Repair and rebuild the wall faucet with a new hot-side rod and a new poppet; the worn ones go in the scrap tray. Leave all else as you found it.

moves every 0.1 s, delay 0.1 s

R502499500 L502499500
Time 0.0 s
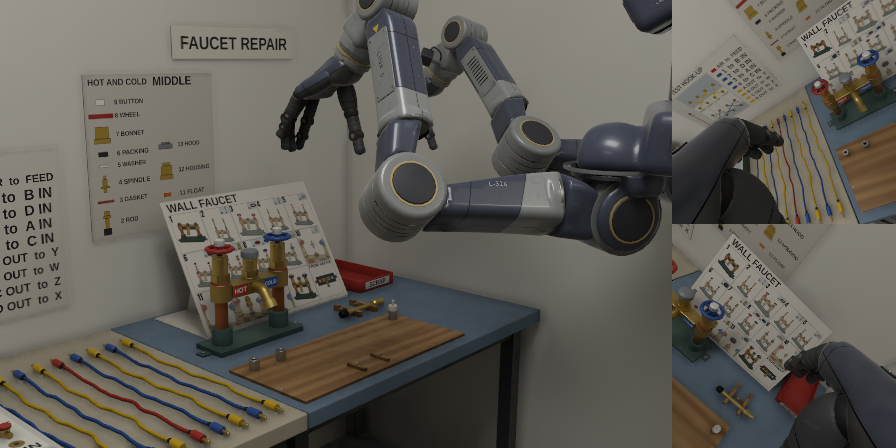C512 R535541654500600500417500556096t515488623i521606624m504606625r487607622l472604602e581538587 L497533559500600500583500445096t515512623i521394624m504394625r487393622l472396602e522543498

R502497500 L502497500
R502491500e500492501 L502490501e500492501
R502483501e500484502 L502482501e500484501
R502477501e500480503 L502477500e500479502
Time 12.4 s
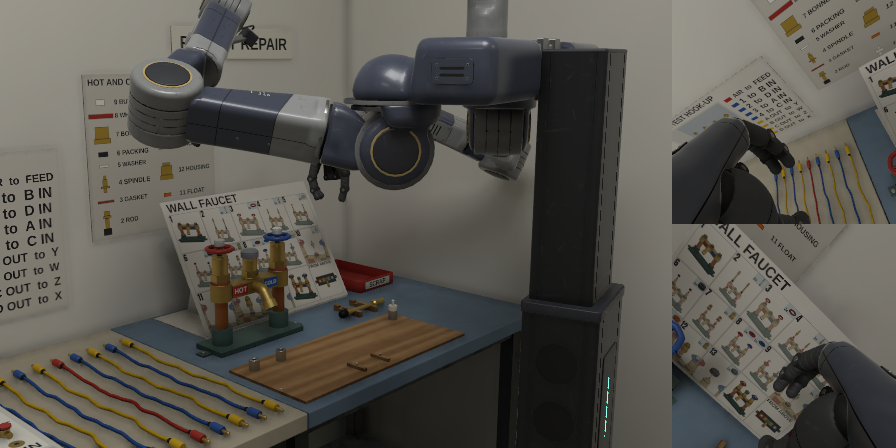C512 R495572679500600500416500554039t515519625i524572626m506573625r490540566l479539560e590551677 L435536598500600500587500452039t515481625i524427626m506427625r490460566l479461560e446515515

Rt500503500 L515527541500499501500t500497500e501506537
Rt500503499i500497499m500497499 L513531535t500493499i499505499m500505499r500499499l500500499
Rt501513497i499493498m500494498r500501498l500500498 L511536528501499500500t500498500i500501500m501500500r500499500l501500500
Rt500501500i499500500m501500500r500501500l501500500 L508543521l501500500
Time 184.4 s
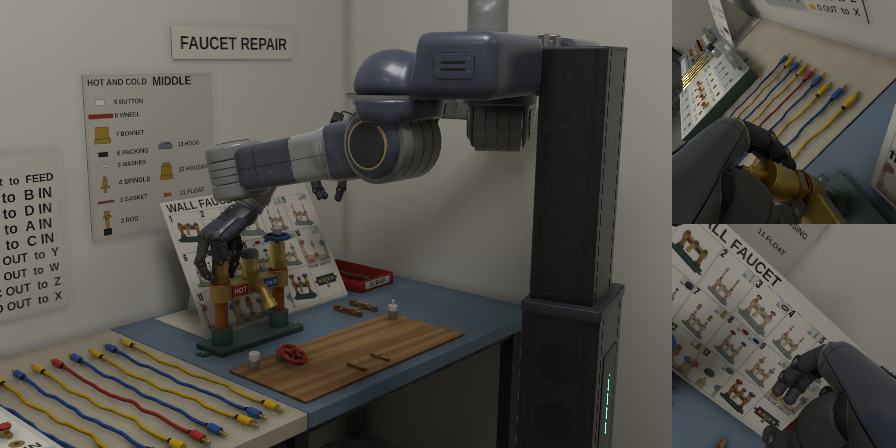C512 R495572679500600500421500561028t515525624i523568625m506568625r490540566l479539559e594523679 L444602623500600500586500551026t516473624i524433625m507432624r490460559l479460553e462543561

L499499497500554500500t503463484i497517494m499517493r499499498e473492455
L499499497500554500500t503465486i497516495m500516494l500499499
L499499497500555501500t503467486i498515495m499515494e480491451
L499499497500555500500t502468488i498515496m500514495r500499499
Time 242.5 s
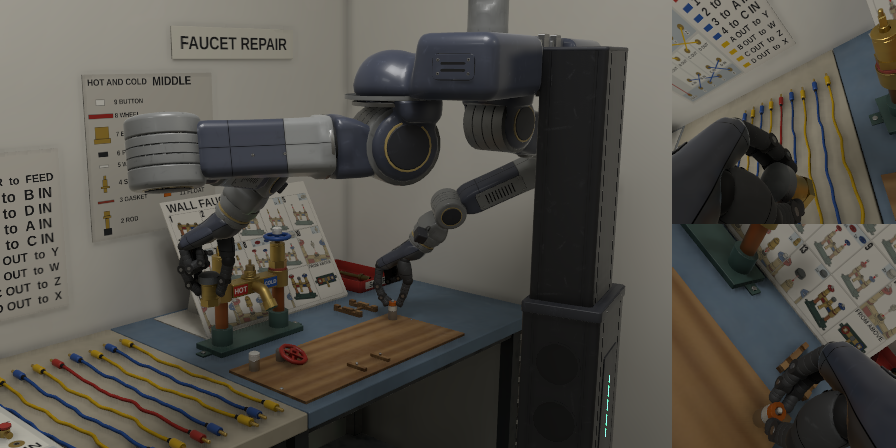C512 R530628665500600500408500539012t516532624i524560625m507558625r490543558l478542552e626546656 L447594572500600500592500462022t515472625i524435626m506435625r490457556l478458551e450528487

Rt500504499i500499500m500497499
R500499499500499500500t500501500i500499500m500499500
Rt500498500i500502500m500502500
R501499500500501500500t500497500i500503500m500503500
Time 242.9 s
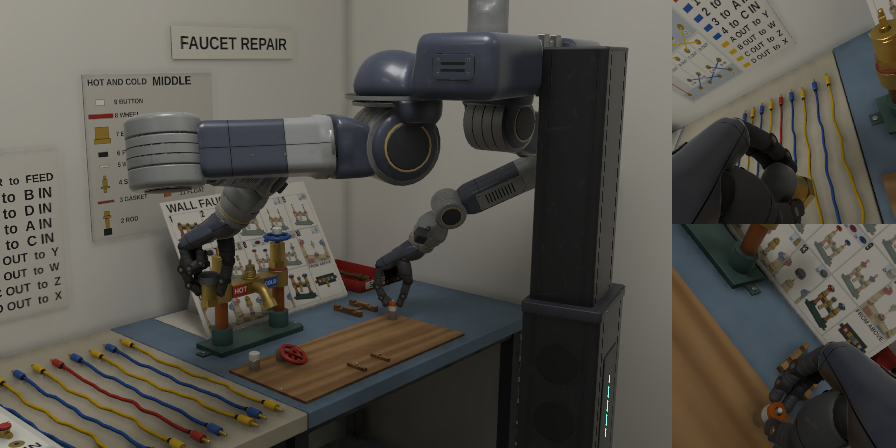C512 R529628665500600500408500538013t516531625i524560625m507559626r490543558l478542552e626546656 L447594572500600500592500462022t515472625i524435626m506435625r490457556l478458551e450528487

R501498500t500496500i500505500m500504500
R500494499t500493500i500508500m500509500r500500502l500500502
R499483498t500495500i500506500l500498503
R497472495500499500500r500497504l500499503
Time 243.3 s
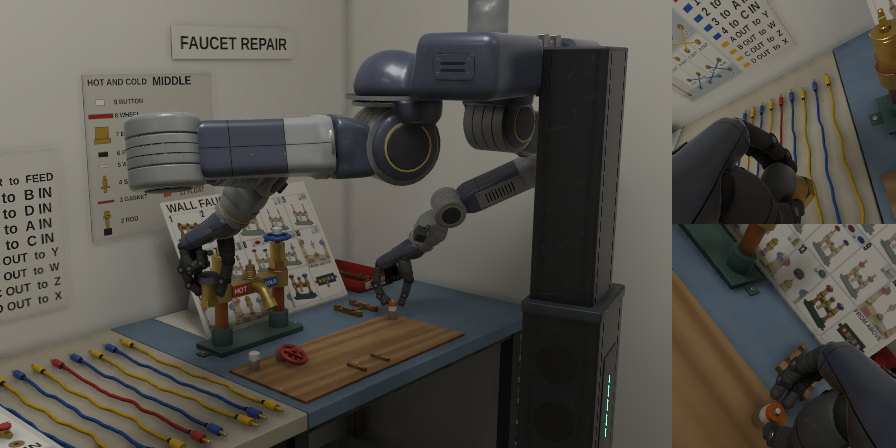C512 R529627666500600500408500539023t516527625i524565625m507564626r490543558l478542553e626545656 L447594572500600500592500462022t515472625i524435626m506435625r490457556l478458551e450528487

R487467487500496500500r500498504l501498503
R476468477500492500500r500500503l501499503
R469469471500490500500r500501503l501499503
R466470470500490500500r500500502l500500502e466495529
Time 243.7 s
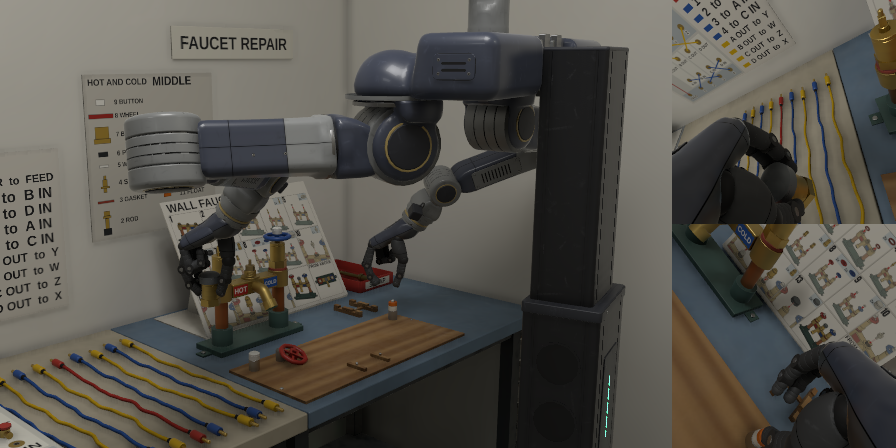C512 R524614660500600500406500533030t515524625i524569625m507569626r490541563l479539557e623538661 L447593572500600500592500462022t515472625i524435626m506435625r490457556l478458551e450528487

R465471470500490500500l500500502e458495530
R464472470500490500500r500499501e453496529
R463475470500490500500r500499501e448495527
R460478472500490501500e443493523
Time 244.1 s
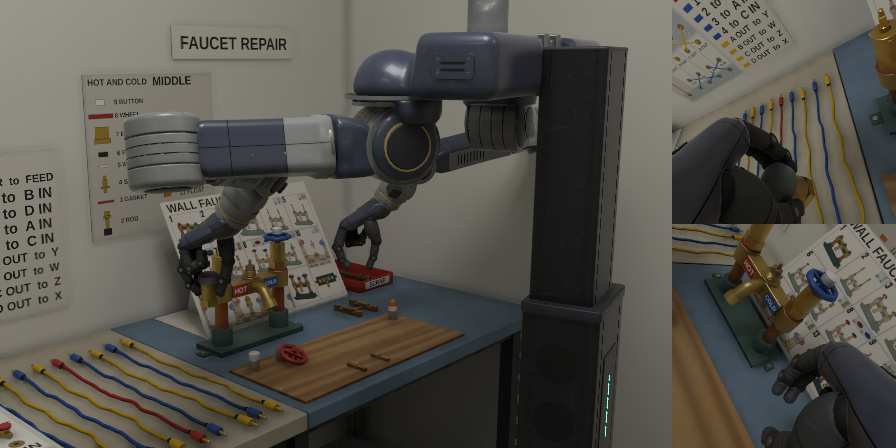C512 R508601647500600500402500518031t515524625i524569625m507570626r490540565l479539560e606536674 L447594572500600500592500462022t515472625i524435626m506435625r490457556l478458551e450528487

R457481474500490501500e439495517
R455484475500490500500e438497512
R454486478500490500500e440496506
R454488482500490501500e446493501
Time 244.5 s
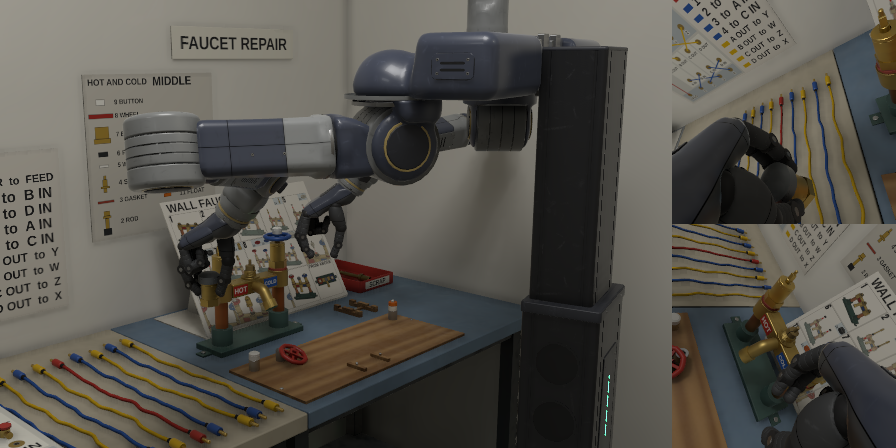C512 R487592634501600500400501501031t515524625i524569625m507570626r490540566l479539560e573533682 L447594572500600500592500462022t515472625i524435626m506435625r490457556l478458551e450528487

R453491491500490501500
R453494502500490501500
R454499512499490501500
R458504517500490501500e474505494
